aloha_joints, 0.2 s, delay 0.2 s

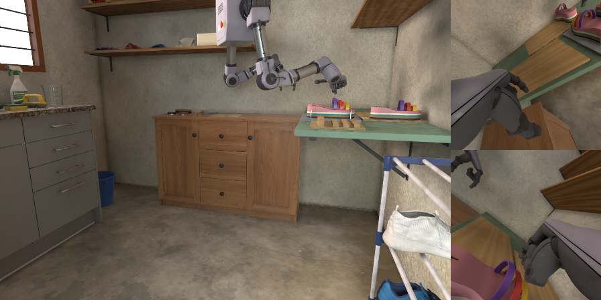R joints 3 5 106 59 -56 -57, 540 -131 1003, 45 40 -80, 51 62 60, 0, tips 21 44 81, 20 47 125, 5 43 75, -11 40 67, -27 38 60. L joints -3 21 125 28 -83 -6, 440 301 1017, 0 1 -100, -94 35 0, 48, tips 15 -3 125, 24 -89 126, 5 -43 74, -11 -40 66, -27 -38 59. Torso joints 587. Base. Camera -425 -1639 1049, 21 95 -22, 98 -22 0
[-0.053, 0.359, 2.188, 0.482, -1.449, -0.106, 0.50, 0.015, -0.003, 0.125, 0.024, -0.089, 0.126, 0.005, -0.043, 0.074, -0.011, -0.040, 0.066, -0.027, -0.038, 0.059, 0.059, 0.083, 1.855, 1.030, -0.983, -0.993, 0.00, 0.021, 0.044, 0.081, 0.020, 0.047, 0.125, 0.005, 0.043, 0.075, -0.011, 0.040, 0.067, -0.027, 0.038, 0.060, 0.587, 0.000, 0.000, 0.000]

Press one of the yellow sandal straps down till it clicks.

[-0.053, 0.359, 2.188, 0.483, -1.450, -0.106, 0.50, 0.015, -0.003, 0.125, 0.025, -0.089, 0.126, 0.005, -0.043, 0.074, -0.011, -0.040, 0.065, -0.027, -0.038, 0.059, 0.316, 0.128, 1.626, 1.002, -1.299, -0.937, 0.00, 0.021, 0.044, 0.081, 0.020, 0.048, 0.124, 0.005, 0.043, 0.075, -0.011, 0.039, 0.067, -0.027, 0.037, 0.060, 0.587, 0.000, 0.000, 0.000]
